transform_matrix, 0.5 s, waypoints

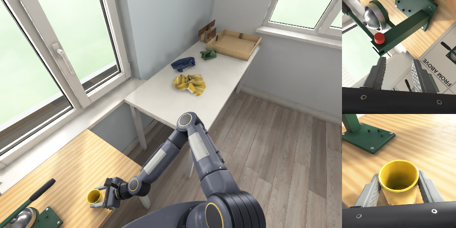R 340 205 62, 26 86 -44, 96 -29 0, 56. L 138 530 217, 84 -6 -54, -41 57 -71, 40. Base. Camera 46 -26 802, 63 -24 -74, -36 -93 0
right matrix: 0.128 0.956 0.265 0.340 0.422 -0.294 0.858 0.205 0.898 0.002 -0.441 0.062; gripper: 0.056
left matrix: -0.353 -0.414 0.839 0.138 -0.817 0.573 -0.061 0.530 -0.455 -0.707 -0.541 0.217; gripper: 0.040
base: 0.000 0.000 0.000

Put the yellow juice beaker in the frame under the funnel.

right matrix: 0.122 0.961 0.250 0.337 0.425 -0.278 0.862 0.215 0.897 0.001 -0.442 0.074; gripper: 0.046
left matrix: -0.353 -0.414 0.839 0.138 -0.817 0.574 -0.061 0.530 -0.456 -0.707 -0.541 0.217
base: 0.000 0.000 -0.001
